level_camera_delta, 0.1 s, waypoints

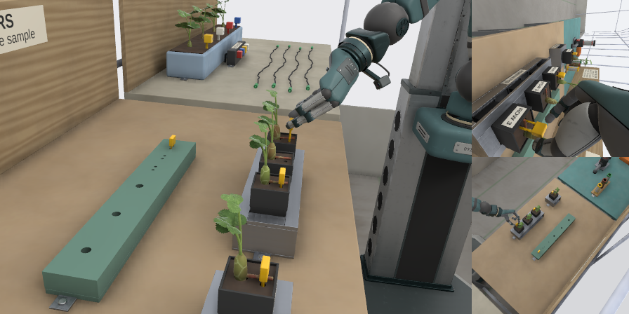R 117 245 720, -70 69 18, -21 4 -98, 17, tips 15 24 124, 15 69 126, 7 44 73. Base. Camera 1199, 2 41 91, 100 -5 0

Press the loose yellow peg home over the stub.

R502491502499502498493t500504501i500494500m500500501 B499500500
